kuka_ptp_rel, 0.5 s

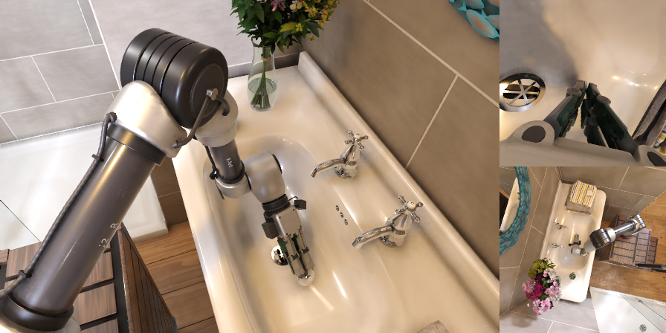R joints -39 56 111 -55 55 -103, 754 56 746, 16 -73 -67, 13 -65 75, 6. Camera 516 -232 1522, 22 61 -76, 94 -33 1

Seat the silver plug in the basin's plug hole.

PTP_REL {A1 0.10, A2 1.30, A3 -0.55, A4 -0.55, A5 -0.46, A6 0.74}
GRIP(0.0)
